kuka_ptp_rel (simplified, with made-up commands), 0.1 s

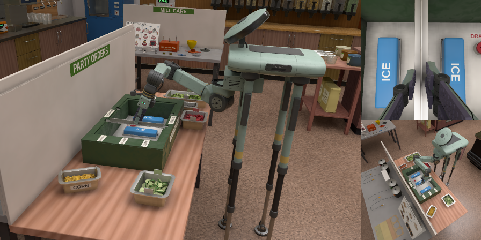R joints 26 107 -74 117 -89 98 92, 640 235 143, 36 -1 -93, -1 -100 0, 16. Torso joints 568. Base. Camera 219 1741 829, 12 -91 -40, -99 -15 5

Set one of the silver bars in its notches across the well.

PTP_REL {A1 0.10, A2 0.77, A3 1.09, A4 -0.87, A5 1.09, A6 0.64, A7 -0.67}
GRIP(23.9)
